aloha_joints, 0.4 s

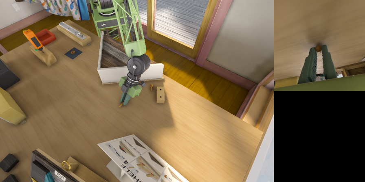R joints -5 49 93 -55 36 111, 989 -40 6, 26 -46 -85, 87 50 0, 14. Torso joints 615. Base. Camera 1398 -25 703, -55 9 -83, 23 97 -5
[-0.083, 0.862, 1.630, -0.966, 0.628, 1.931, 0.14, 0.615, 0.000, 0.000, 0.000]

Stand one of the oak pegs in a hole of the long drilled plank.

[-0.079, 0.839, 1.623, -0.904, 0.634, 1.886, 0.07, 0.615, 0.000, 0.000, 0.000]
